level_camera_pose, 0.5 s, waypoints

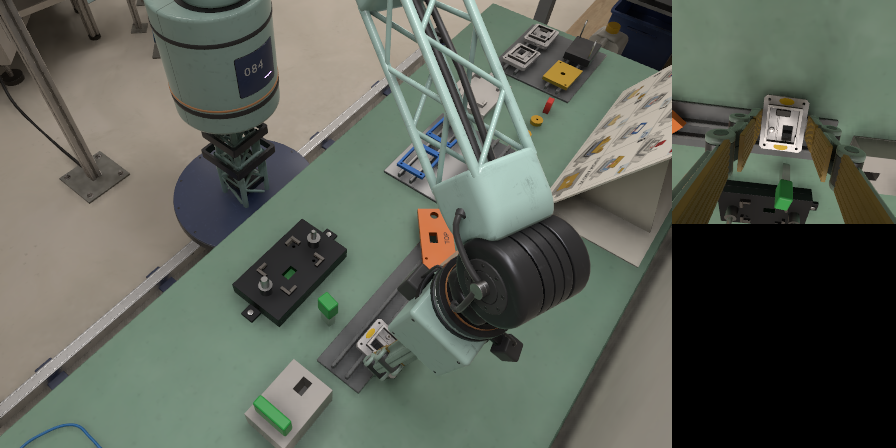R 89 733 316, -24 95 19, -64 0 -77, 59. Camera 1676, 1 81 59, 100 -1 0
R522683329476595519436500423059

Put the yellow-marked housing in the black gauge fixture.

R522683329476595519436500423033
